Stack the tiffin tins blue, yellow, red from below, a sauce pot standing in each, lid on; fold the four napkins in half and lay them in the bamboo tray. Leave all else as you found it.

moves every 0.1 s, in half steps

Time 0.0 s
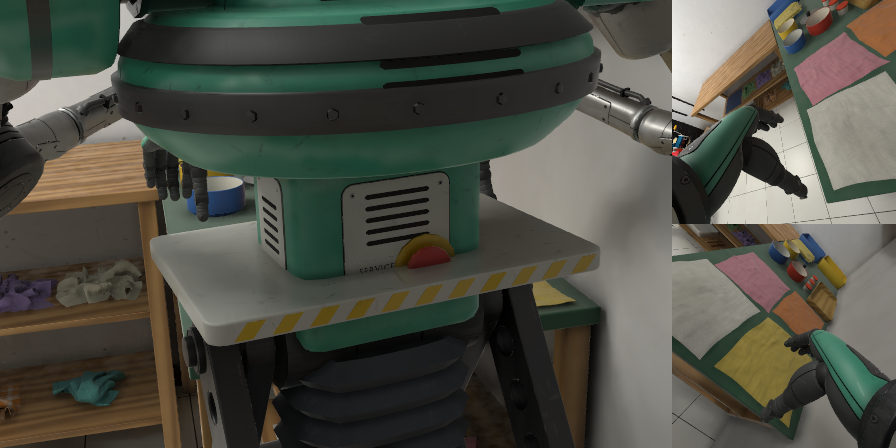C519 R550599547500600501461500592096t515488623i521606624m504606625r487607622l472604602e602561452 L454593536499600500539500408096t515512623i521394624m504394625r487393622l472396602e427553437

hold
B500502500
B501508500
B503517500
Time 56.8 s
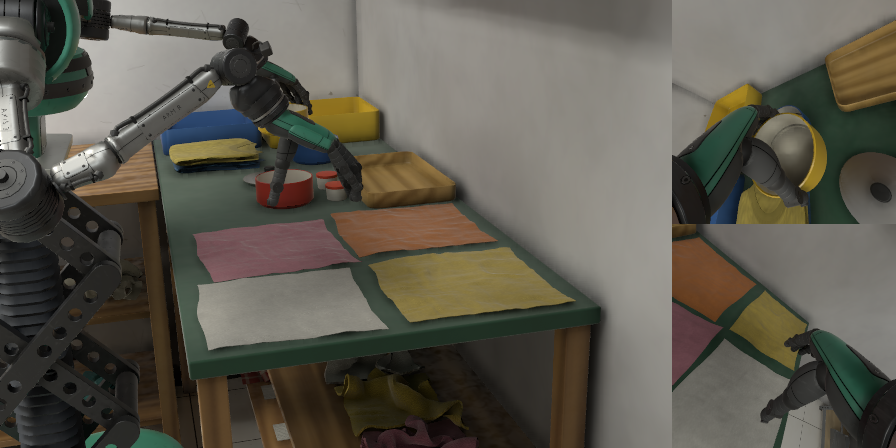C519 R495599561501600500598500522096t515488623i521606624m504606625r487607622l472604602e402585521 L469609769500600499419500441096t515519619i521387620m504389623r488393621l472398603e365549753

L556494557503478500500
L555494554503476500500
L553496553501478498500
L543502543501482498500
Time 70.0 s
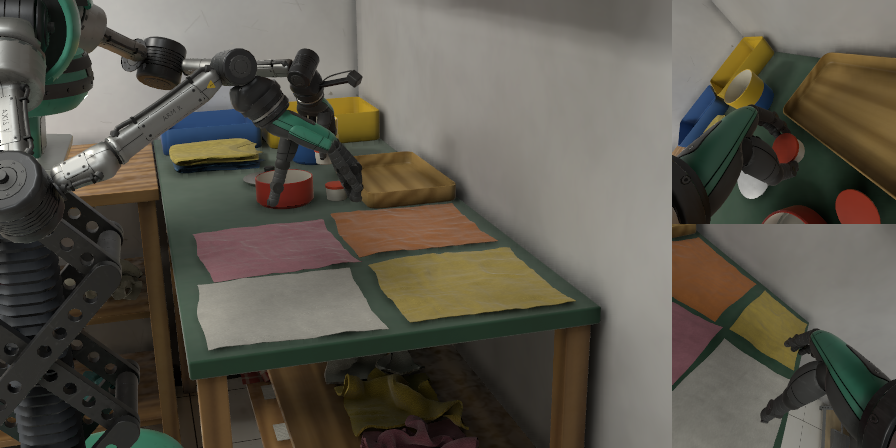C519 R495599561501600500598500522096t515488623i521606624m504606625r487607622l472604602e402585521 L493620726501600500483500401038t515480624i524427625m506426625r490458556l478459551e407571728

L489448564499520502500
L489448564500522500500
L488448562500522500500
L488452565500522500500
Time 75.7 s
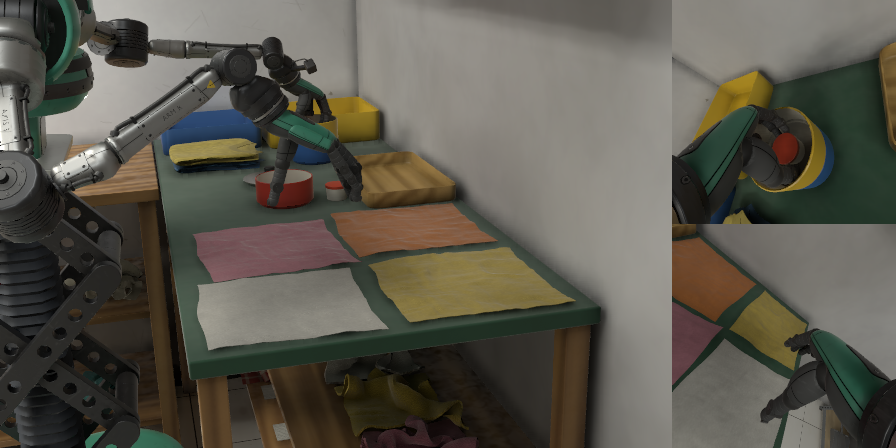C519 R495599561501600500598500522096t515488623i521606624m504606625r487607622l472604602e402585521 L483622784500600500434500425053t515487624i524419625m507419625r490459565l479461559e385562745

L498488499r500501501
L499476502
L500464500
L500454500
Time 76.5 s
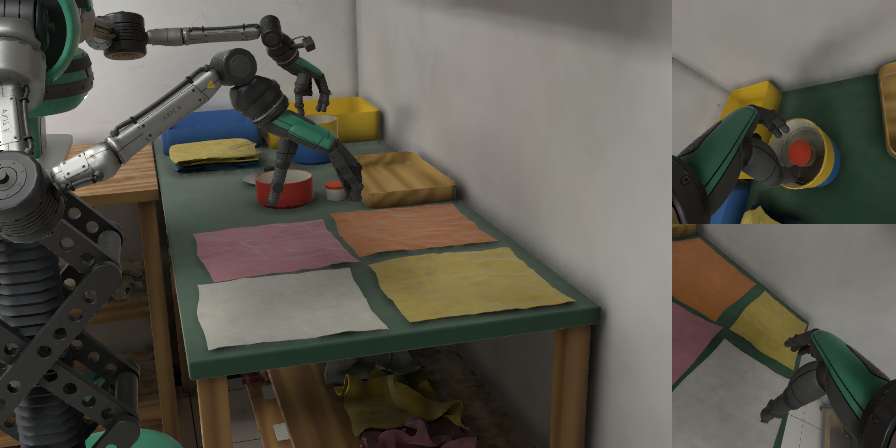C519 R495599561501600500598500522096t515488623i521606624m504606625r487607622l472604602e402585521 L483608784500600500434500425053t515487624i524419625m507419625r490460566l479461559e384558747

L500474500
L500482500
hold
hold
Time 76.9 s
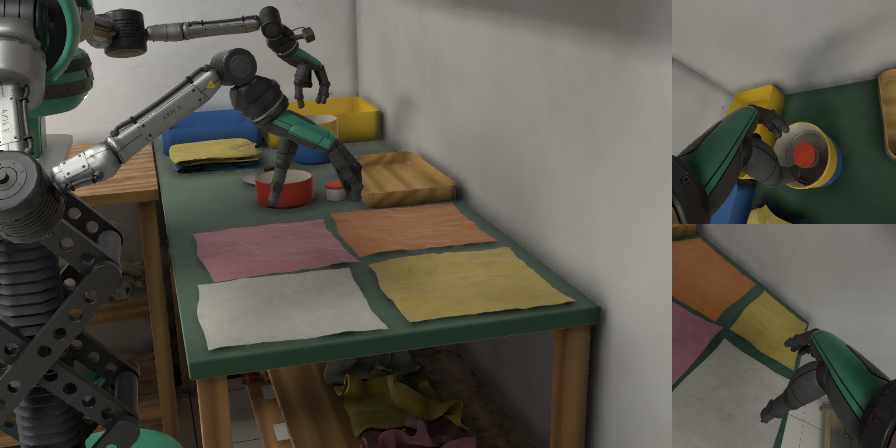C519 R495599561501600500598500522096t515488623i521606624m504606625r487607622l472604602e402585521 L483604784500600500434500425053t515487624i524419625m507419625r490460566l479461559e384557748

hold
Li500499500
Lt499508501i500489499m500495500r500500503
Lt497525498i499473495m499479498r499498517l501502508
Lt498538490i498462488m498468493r497469545l498490534
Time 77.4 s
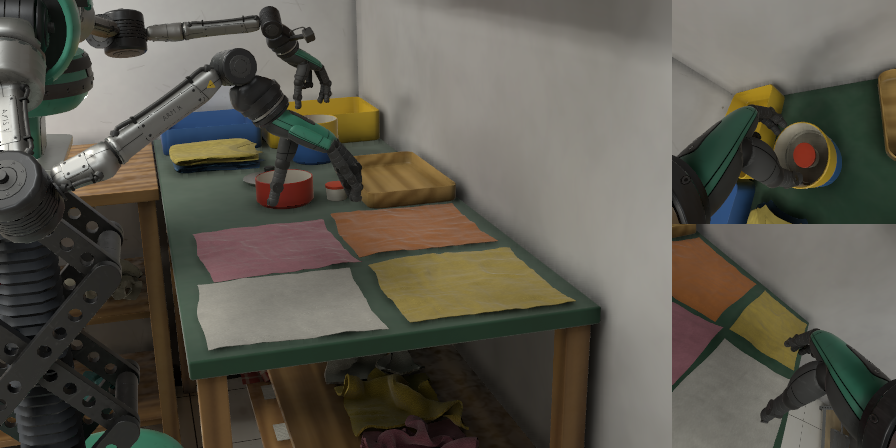C519 R495599561501600500598500522096t515488623i521606624m504606625r487607622l472604602e402585521 L483604784500600500434500425084t513503625i524401623m506407625r490460577l479462564e384557748

Lt500538483i497466485m498462486r496428542l494452544
Lt501526484i498478488m498469485r497416519l489417517
Lt501512490i499488492r501444497l492428494
Lt502506495l497459479
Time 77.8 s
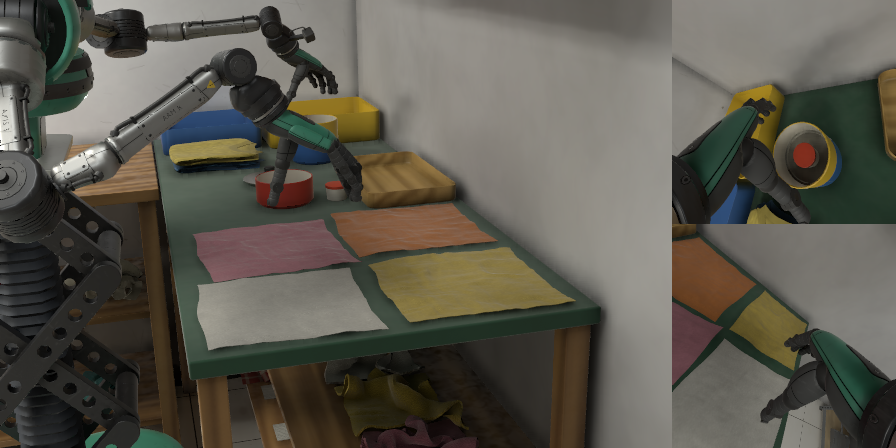C519 R495599561501600500598500522096t515488623i521606624m504606625r487607622l472604602e402585521 L483604784500600500434500425096t514535608i521372608m504371609r487377609l469382592e384557748

Lt501502497r501490494l500488489
L499498494t501500499i499500500m500501500r500493496l501496495
L496500478m500501500
L492500455500502500500r500500501l501500500
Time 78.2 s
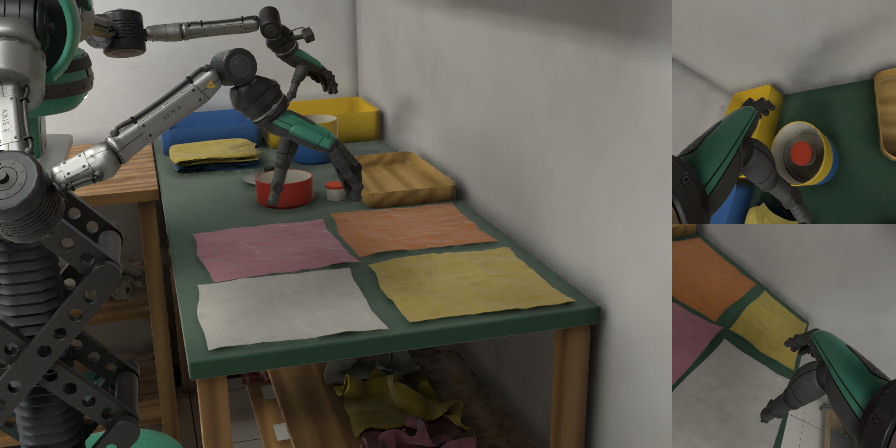C519 R495599561501600500598500522096t515488623i521606624m504606625r487607622l472604602e402585521 L483604781500600500434500425096t516536606i521371608m504371608r488370605l470376584e383557748

L491502430500504500500t500497502i500502501
L491502413500506500500t499498502i501503502m500502502r500502502l500501502
L488502406500506500500i500502501m500499500
L488502406500506500500t500502499i500499500m500499500l500501501e488496504
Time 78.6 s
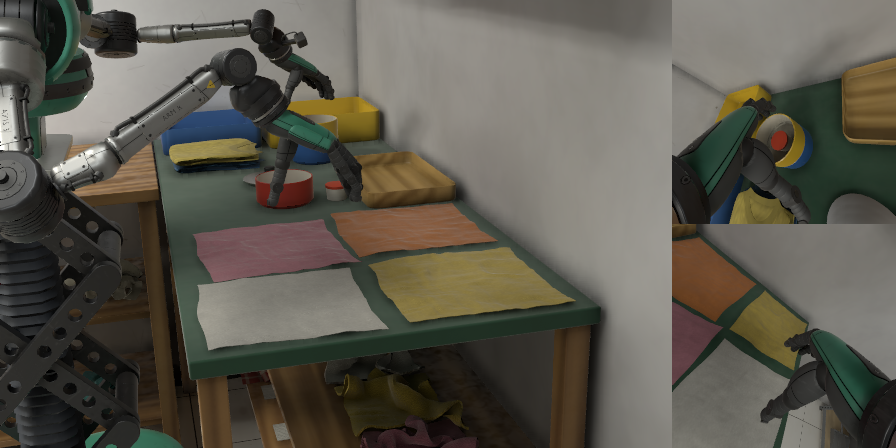C519 R495599561501600500598500522096t515488623i521606624m504606625r487607622l472604602e402585521 L481605763500600501431501427096t515533608i521373609m504371609r488372607l470378587e378557749

L489504404t500500501m500499500r500502502l500501501
L490502407497504500500t500499501i500501501m500502501r500503502l501501501
L488506406497506500500t500498502i500504503m500504503r500502502
L488506406500506500500i500502502m500501501l500499499
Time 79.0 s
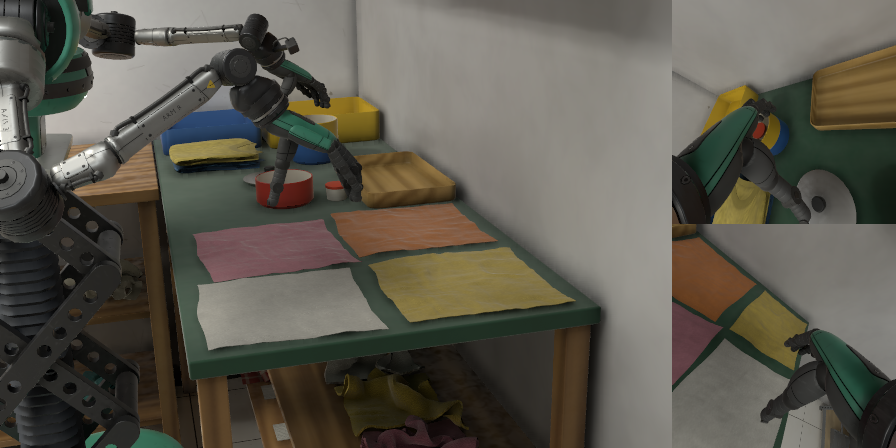C519 R495599561501600500598500522096t515488623i521606624m504606625r487607622l472604602e402585521 L479606744501600500429500430096t515533609i521374610m504373611r488374609l471380590e378558749

L488510406500506500500t500501500
L490514407499506502500t500499500i500501500m500501500
L487518408499506502500t500496502i500503501m500502501
L488518406500506500500t500498502i500501501m500503502
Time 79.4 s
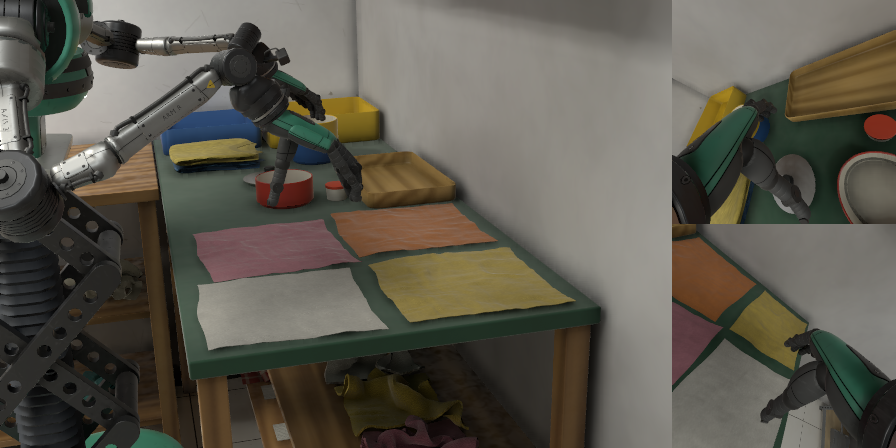C519 R495599561501600500598500522096t515488623i521606624m504606625r487607622l472604602e402585521 L476609724500600500426501433096t515531611i521376611m504374611r488374609l471379588e380563747

L489518409500506500500t500498502i500501501m500499500e524522483
L489518409t500497503i500502502m500500499e528522481
L489518409499504502500t500502499i501500500m500500501
L488520413499506502500m500501501
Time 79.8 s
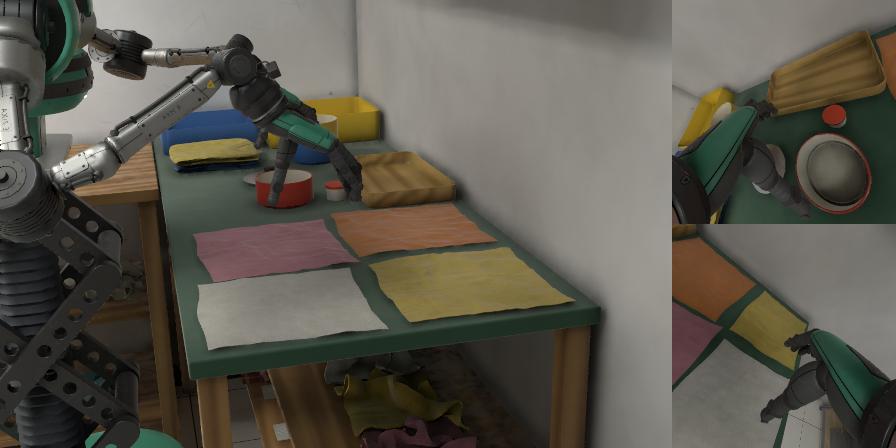C519 R495599561501600500598500522096t515488623i521606624m504606625r487607622l472604602e402585521 L474613705500600500424500435096t515530612i521377612m504374612r488374609l471379588e386568742

L490522427t500502498
L492524445500504500500i500499500
L497526466
L500526483
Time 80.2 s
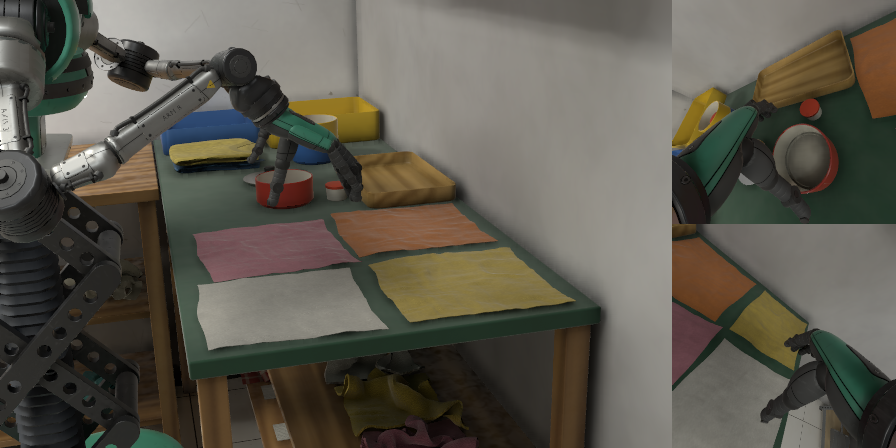C519 R495599561501600500598500522096t515488623i521606624m504606625r487607622l472604602e402585521 L473618695500600500422500437096t515531611i521375612m504374612r488374609l471379588e390573738

L500516493
hold
Lt500501500
hold
L500502503
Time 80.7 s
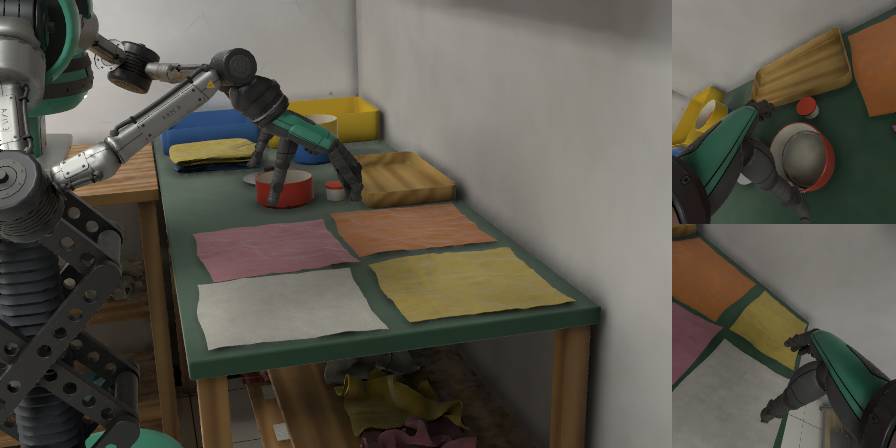C519 R495599561501600500598500522096t515488623i521606624m504606625r487607622l472604602e402585521 L473620695500600500422500437096t515531611i521375612m504374612r488374609l471379588e390574737

L502510501
L500522500
L498536499
L498544499
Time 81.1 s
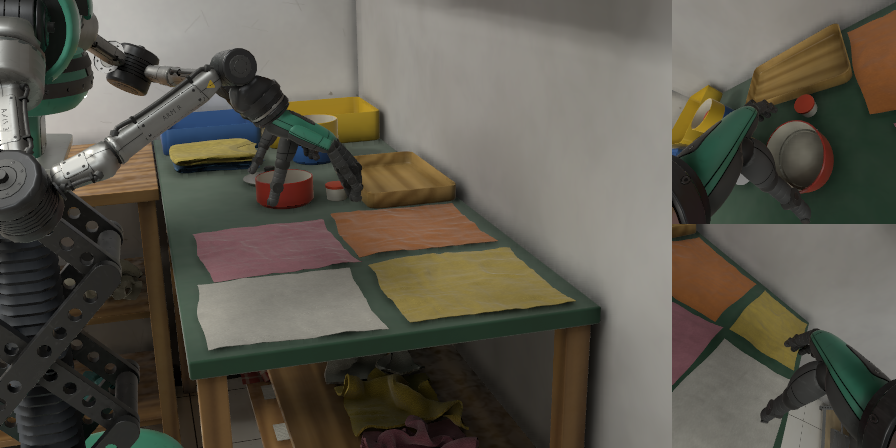C519 R495599561501600500598500522096t515488623i521606624m504606625r487607622l472604602e402585521 L473624695500600500422500437096t515532611i521375612m504374612r488374609l471379588e389575736

L500542500
L500534500
L500526500
L500518500
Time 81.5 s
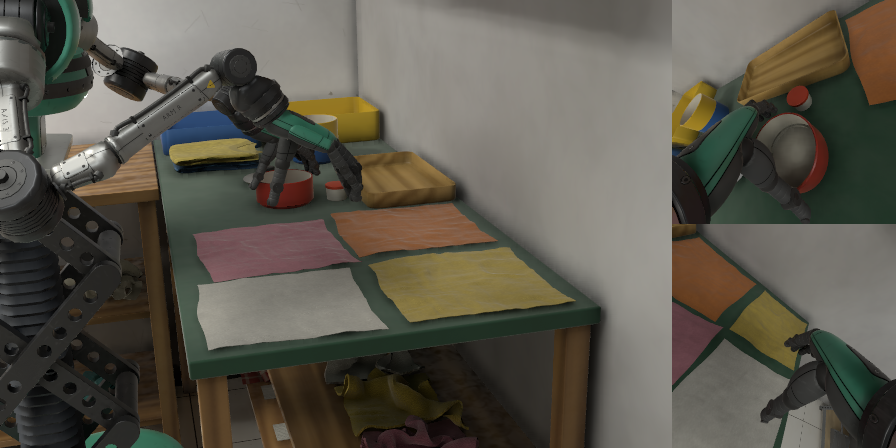C519 R495599561501600500598500522096t515488623i521606624m504606625r487607622l472604602e402585521 L473631695500600500422500437096t515532611i521375612m504374612r488374609l471379588e388578735

L500508500e502496501
hold
hold
hold
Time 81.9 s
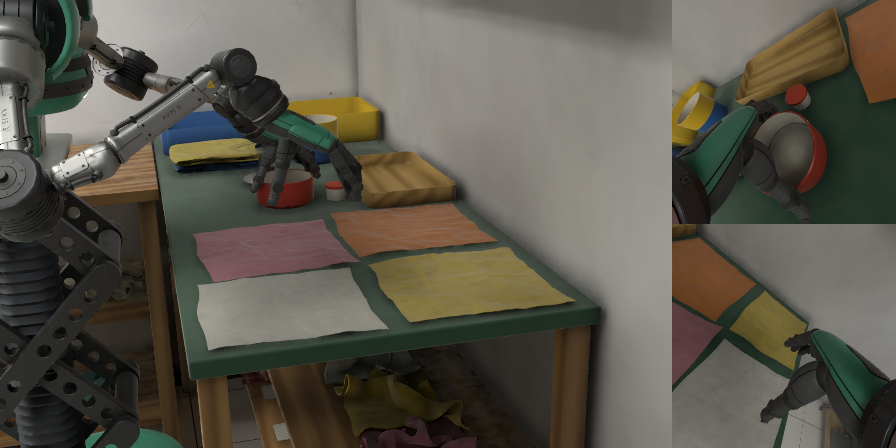C519 R495599561501600500598500522096t515488623i521606624m504606625r487607622l472604602e402584521 L473633695500600500422500437096t515532611i521375612m504374612r488374609l471379588e388577735

Lt500495503i500506504m500504503r500504503l501504504
Lt500491506i500512508m500509507r500510507l501509508
Lt500489508i500514509m500512509r500512509l501511510
L500500500t500501500i500513508m500512508r500512508l500510508
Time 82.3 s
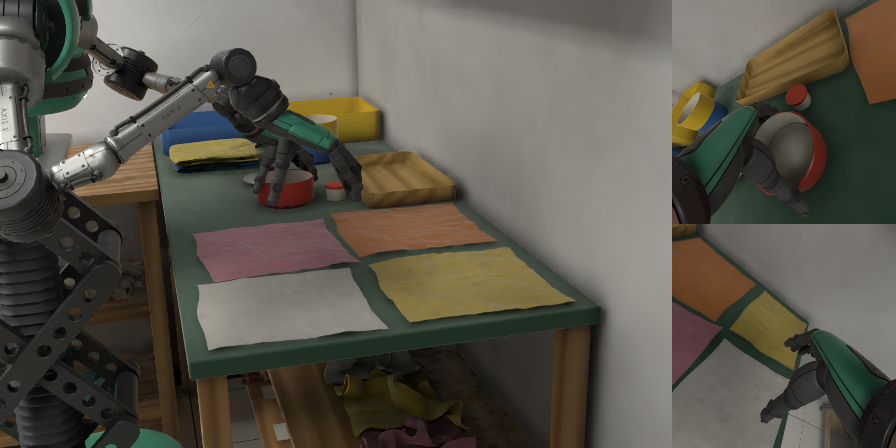C519 R495599561501600500598499522096t515488623i521606624m504606625r487607622l472604602e402584521 L473632695500600500422500437096t515527616i522383618m504384620r488385617l472388597e388577735

Lt500504497i499499499m500512507r500512506l500510507
Lt500502498i499505502m500499499r500505503l500504503
Lt500495502i499506502m500498498
Li500507503
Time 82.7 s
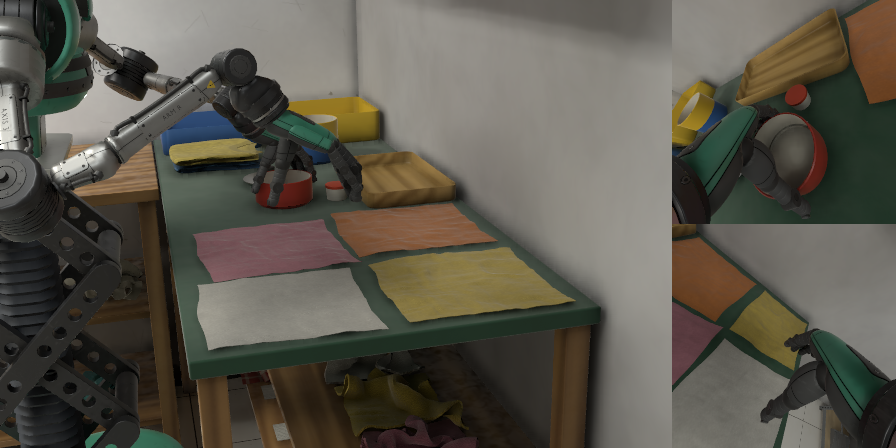C519 R495599561501600500598500522096t515488623i521606624m504606625r487607622l472604602e402584521 L473632695500600500422500437096t515525615i521386620m504387621r488391621l471394601e388577735

Lt500493503i500507503m500501500r500501500l500501501
Li500508504m500503501r500502501
Li500509503l500502501
Li499510504
Lt499498501i499511504r500502500
Lt499497501m500502501r500503501
Li499511504
Lt500496502i499512505m500502501r500503501
hold
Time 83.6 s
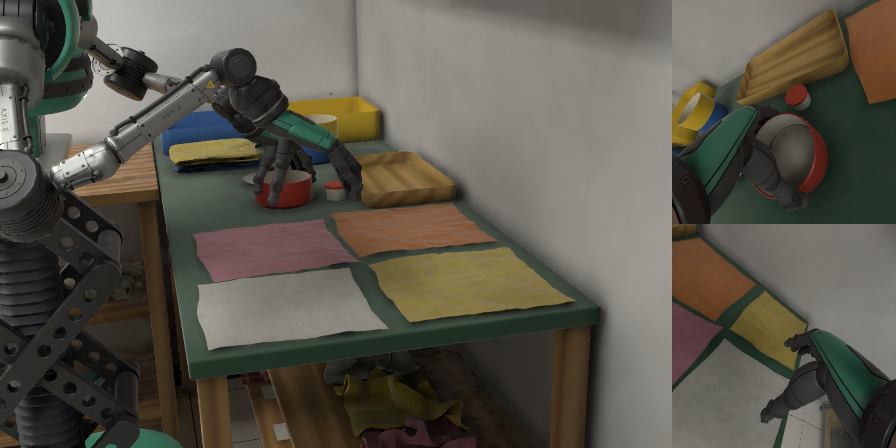C519 R495599561501600500598499522096t515488623i521606624m504606625r487607622l472604602e402584521 L473632695501600500422501437096t516521617i521387620m504390623r488393622l472396602e388577735

L500498500t499495502i499514505m500503501
L500484500
L500464500t497494502
L502440501
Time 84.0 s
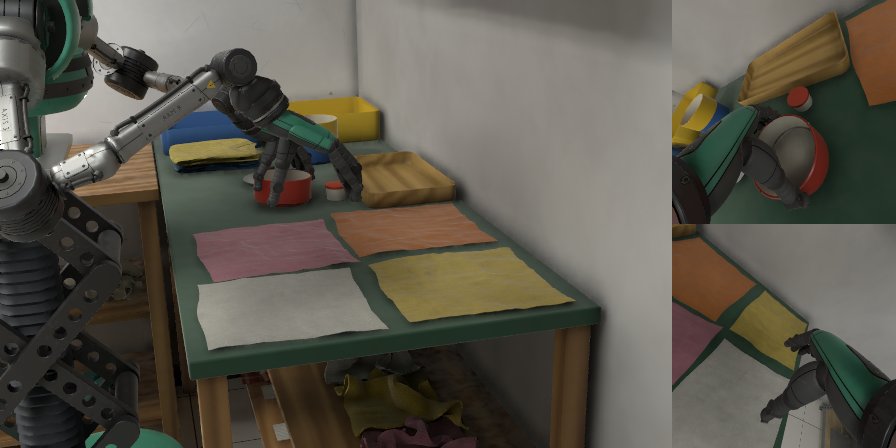C519 R495599561501600500598500522096t515488623i521606624m504606625r487607622l472604602e402584521 L473629695500600500422500437096t516521618i521390622m504391623r487395622l472396602e389576736

L500428503
L501424508
L502432521500498500500
L504448542500496500500
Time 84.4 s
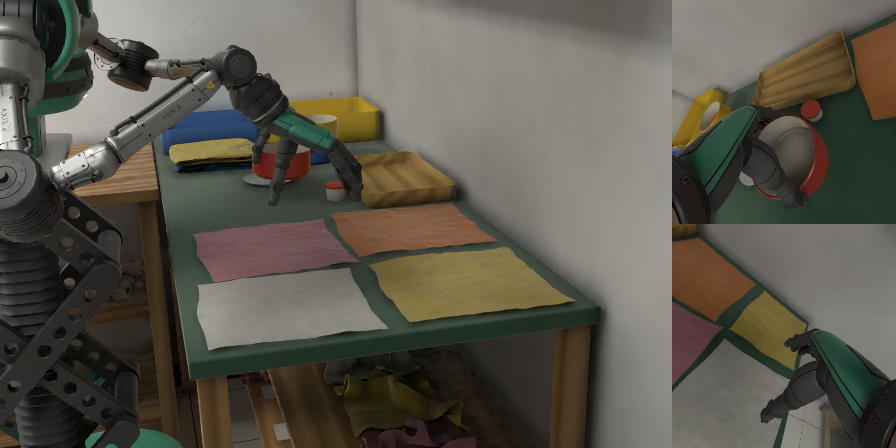C519 R495599561501600500598499522096t515488623i521606624m504606625r487607622l472604602e402584521 L473615697500600500423500437096t515521618i521390622m504391623r487394622l472396602e389572738

L507464559e483468527
L507472569499496502500i499510503m500503500r501503501e479466529
L507472573500496500500
L507472573500496500500
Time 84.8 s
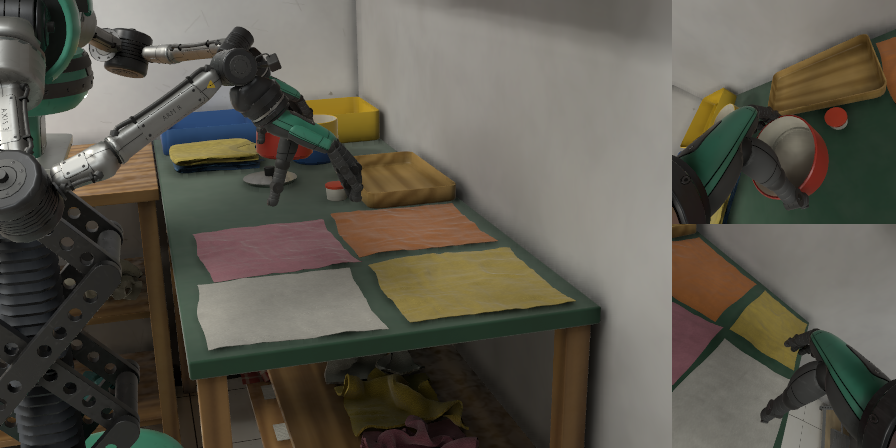C519 R495599561501600500598500522096t515488623i521606624m504606625r487607622l472604602e402585521 L474608710500600500425500434096t515521618i521390622m504391623r488395622l472396602e386566743

L510472573500496500500
L508472572500496500500t498496501
L508472572500496500500
L508472572500496500500
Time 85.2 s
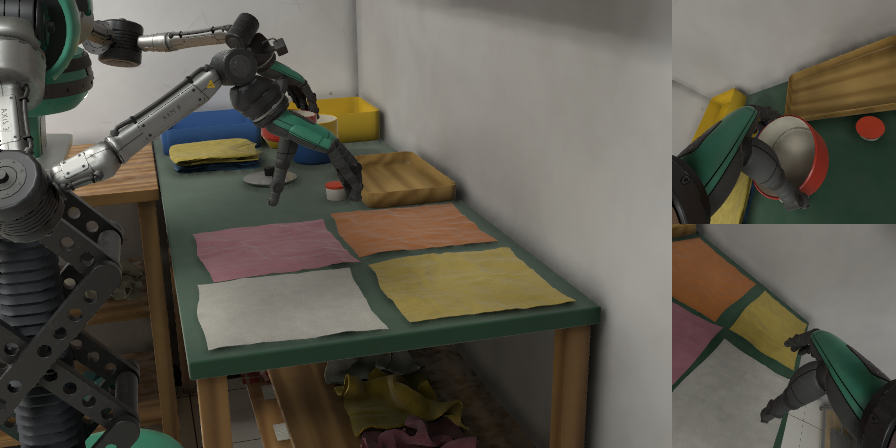C519 R495599561501600500598499522096t515488623i521606624m504606625r487607622l472604602e402585521 L476603725500600499426499432096t515521618i521391622m504391623r488395622l472396602e381561747

L508472572500494500500
L508474572
L510480573500496500500
L510488576503496500500
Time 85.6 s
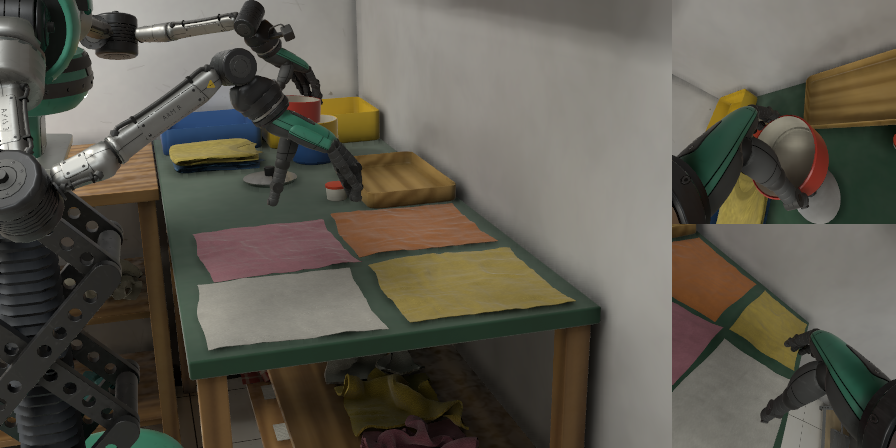C519 R495599561501600500598499522096t515488623i521606624m504606625r487607622l472604602e402585521 L478598740499600499428499430096t515521618i521391622m504391623r488395622l472396602e379558749

L510496576501496498500e494488505
L511498574500496500500e499488504
L510498576500494500500e503490502
L510500576
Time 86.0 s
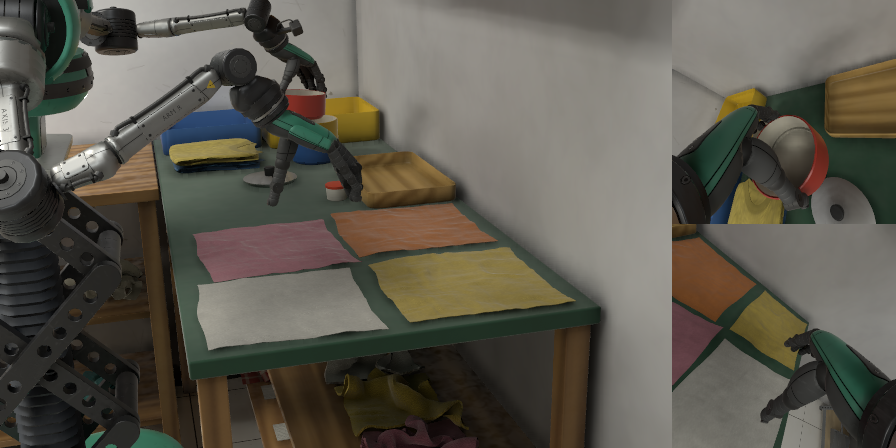C519 R495599561501600500598500522096t515488623i521606624m504606625r487607622l472604602e402585521 L480598756499600499431499428096t515521618i521391622m504391623r488395622l472396602e379556749

L512498577501496498500
L511500574501496498500
L511498574501496498500
L513498575502496501500t499496502i499509503m501503501r501504501
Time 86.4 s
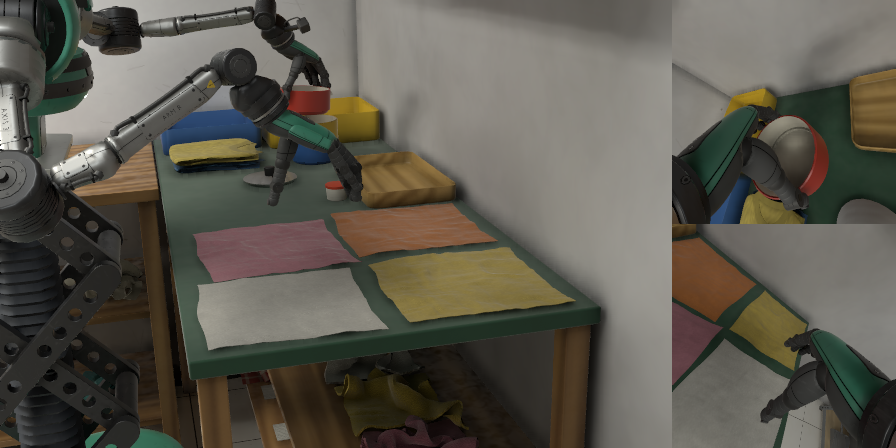C519 R495599561501600500598499522096t515488623i521606624m504606625r487607622l472604602e402585521 L483598772500600499433499426096t515521618i521391622m504391623r488395622l472396602e381555749

L511500571502496501500
L508506557500496500500
L505512541501496498500
L503518520
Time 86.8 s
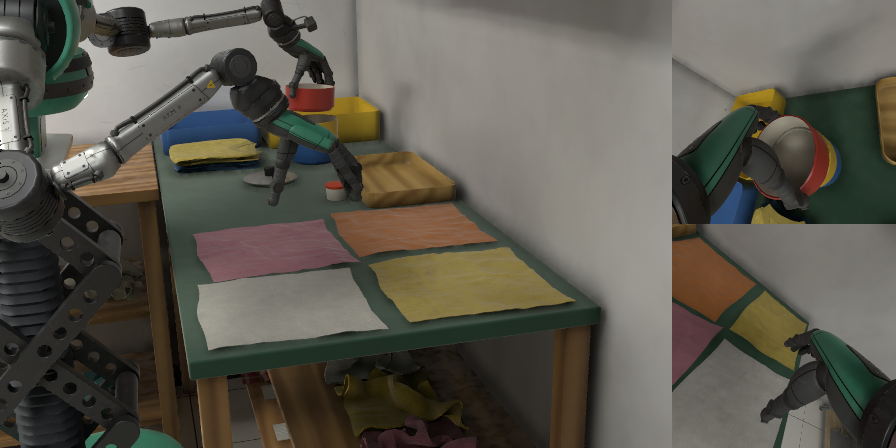C519 R495599561501600500598500522096t515488623i521606624m504606625r487607622l472604602e402585521 L485599784499600499435499424096t515522618i521390622m504391623r488395622l472396602e385556747

L500518507
L499510502
hold
hold
hold
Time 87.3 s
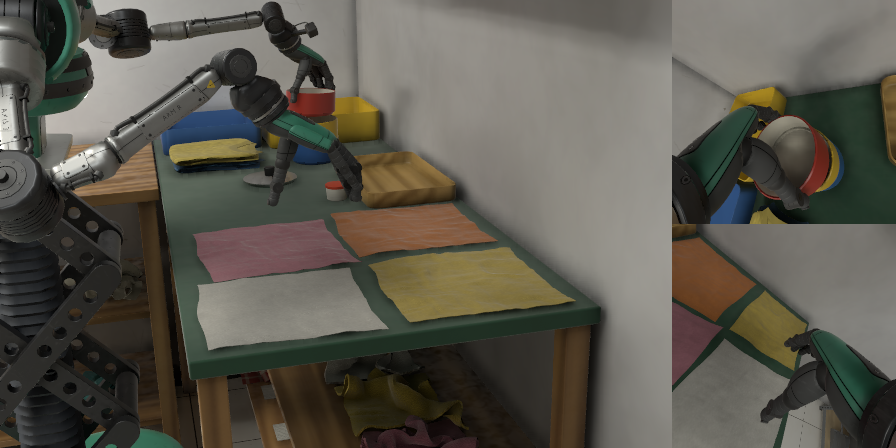C519 R495599561501600500598500522096t515488623i521606624m504606625r487607622l472604602e402585521 L485602785500600500435500424096t515522618i521390622m504391623r488395622l472396602e386557747

hold
L501500498501500498500
L501502498502500497500
L501502498506500495500
L501502498506500495500
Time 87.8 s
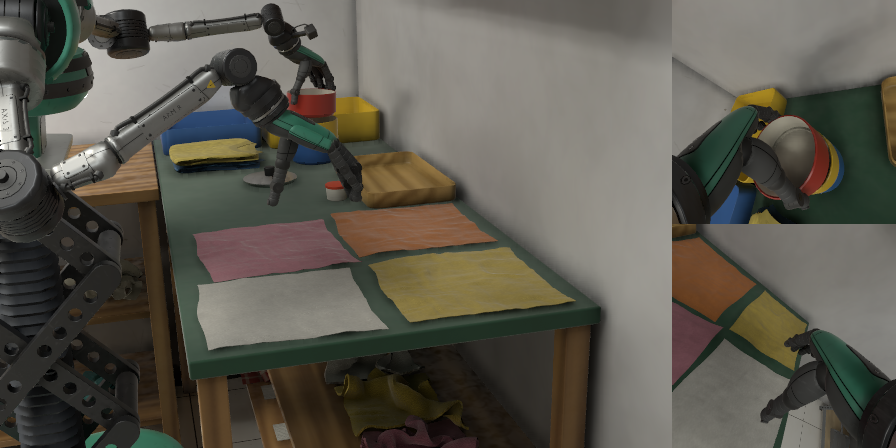C519 R495599561501600500598500522096t515488623i521606624m504606625r487607622l472604602e402585521 L485603785502600502435503424096t515522618i521390622m504391623r488395622l472396602e385557747

L501502498506500495500
Li499508503m499504501r501504501
hold
L500498500
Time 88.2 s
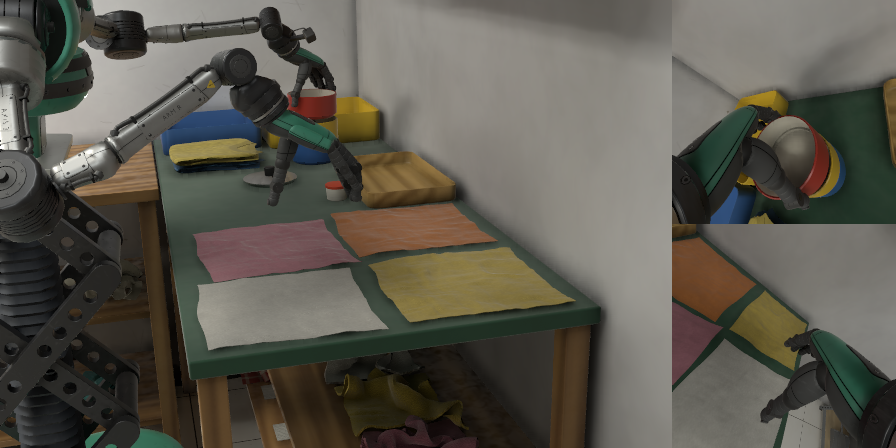C519 R495599561501600500598500522096t515488623i521606624m504606625r487607622l472604602e402585521 L485603785504600505435506424096t515522618i521390622m504392624r488395622l472396602e383558748

hold
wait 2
L500502500
L500504500
L500506500
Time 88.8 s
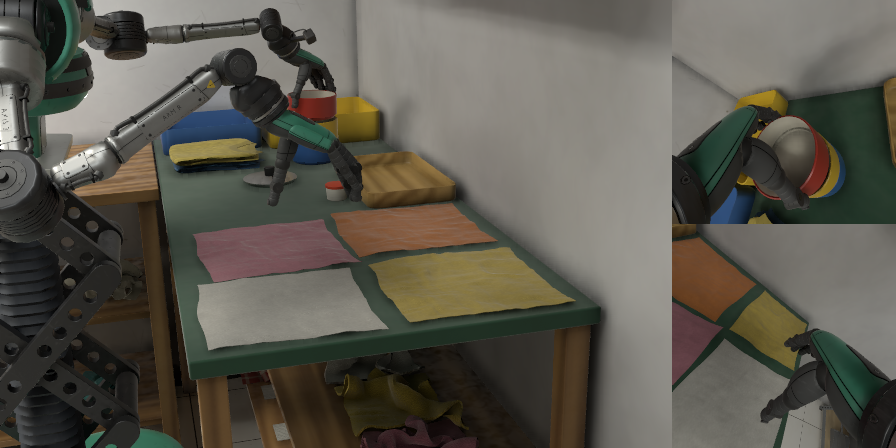C519 R495599561501600500598500522096t515488623i521606624m504606625r487607622l472604602e402585521 L486604785504600504435506424096t515522618i521390622m503392624r488395622l472396602e384558747

L500506500
L498508499
L498508499
L498506499
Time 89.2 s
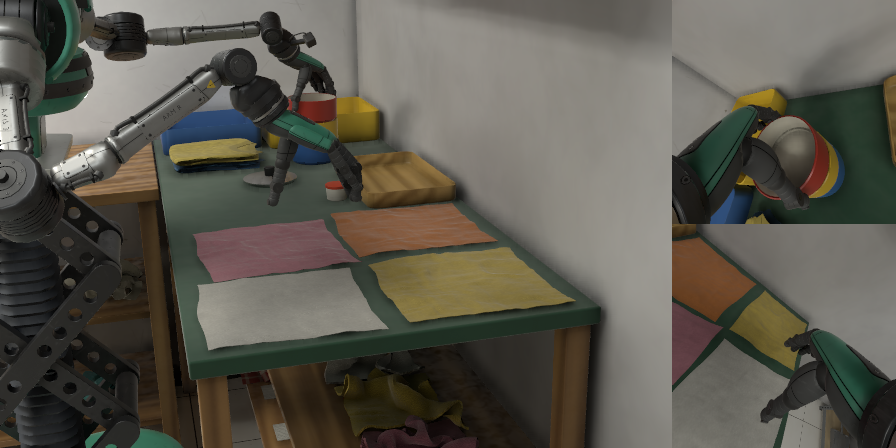C519 R495599561501600500598500522096t515488623i521606624m504606625r487607622l472604602e402585521 L485606785504600505435506424096t515522618i521390622m503392624r488395622l472396602e383558747

L500506500
L500506500
L500508500
L500508500
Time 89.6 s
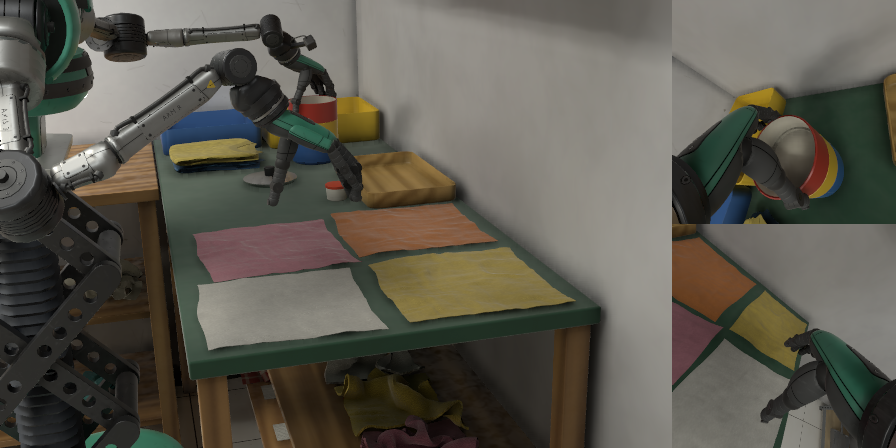C519 R495599561501600500598500522096t515488623i521606624m504606625r487607622l472604602e402585521 L486607785504600505435506424096t515522618i521390622m503392624r488395622l472396602e384559747

L498508499
L500498500500500500500t498495501m501503500
hold
hold
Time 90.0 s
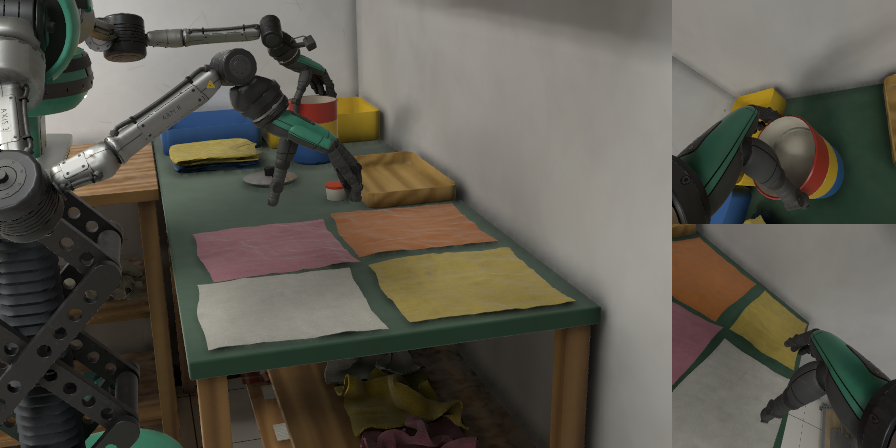C519 R495599561501600500598500522096t515488623i521606624m504606625r487607622l472604602e402585521 L486607785505600505435507424096t515521618i521390622m504392623r488395623l472396602e384559747

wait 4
L498500499t501498501i499504501m500502500r500502500
Lt500501500i500499500m500499500r500499500
Lt497501499i500499499m500499499l500499499
Lt499502499i500499499m500498499r500498499l500498499
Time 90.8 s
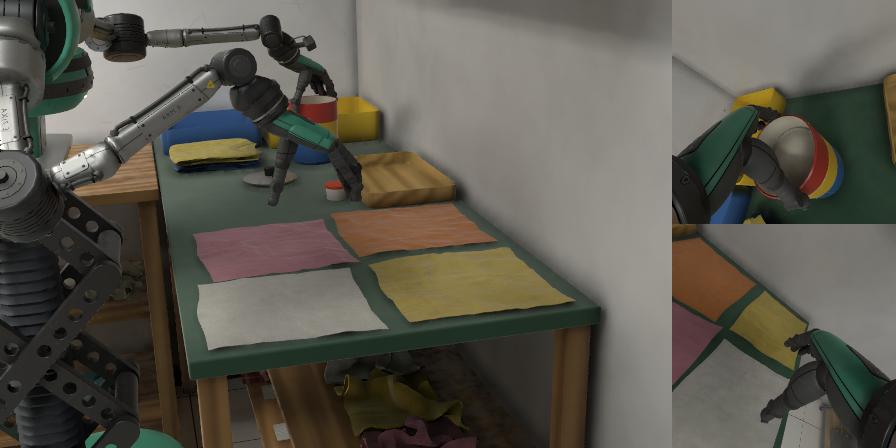C519 R495599561501600500598499522096t515488623i521606624m504606625r487607622l472604602e402585521 L486607785505600505435507424096t515523617i521387621m504390623r487393622l471396602e383559747

Lt504503498i500500499m500498498r500498499l500497498
Lt498503498i500497498m500497498r500497498l500496498
Lt497509494i500489492m500489493r500486491l499488490
Lt497509492i500488491m500488492r501488491l500489491
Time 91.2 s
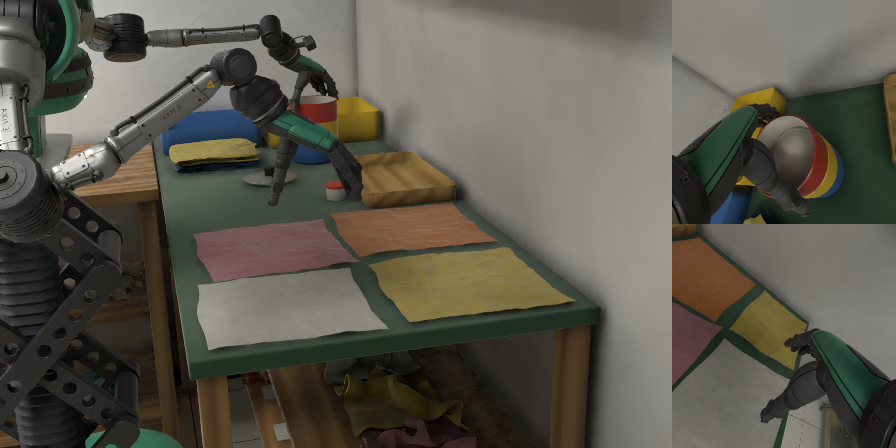C519 R495599561501600500598500522096t515488623i521606624m504606625r487607622l472604602e402585521 L486607785505600505435507424096t514529613i521381616m504382618r487385617l471387596e383559747

Lt501506494m500490493l500492493
Lt501501499i500497498r500493495l500494495
Lm500498499
Lt501498502
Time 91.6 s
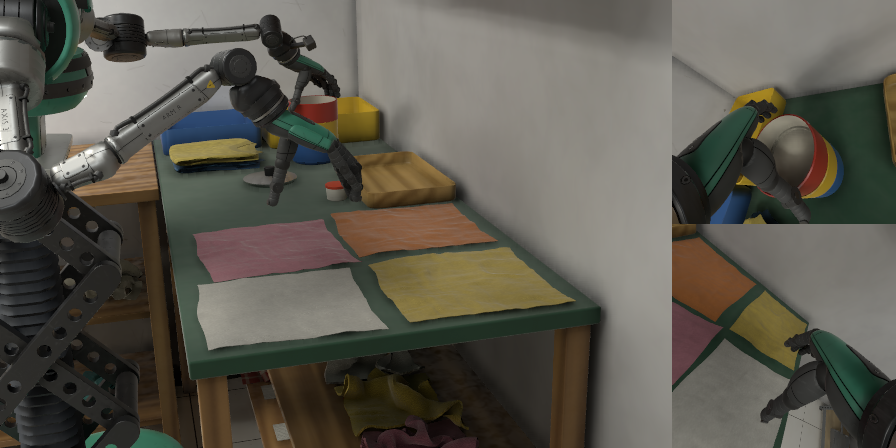C519 R495599561501600500598500522096t515488623i521606624m504606625r487607622l472604602e402585521 L486607785505600505435507424096t515532610i521375612m504375613r488375610l471380590e383559747

Lr500498499
Lt500499501
hold
L500492500
L500482500
L499468502
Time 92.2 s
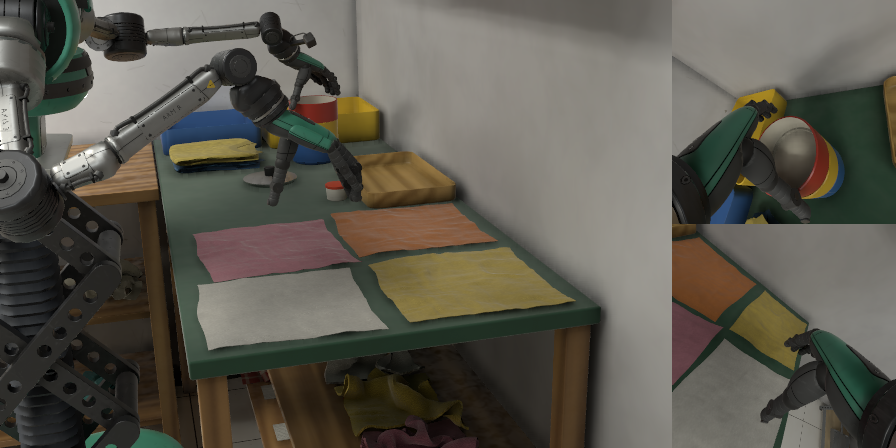C519 R495599561501600500598500522096t515488623i521606624m504606625r487607622l472604602e402585521 L486605785505600505435507424096t515531611i521375612m504375613r488375610l471380590e383559747

L498458499
L500454500
L500456500
L500466500
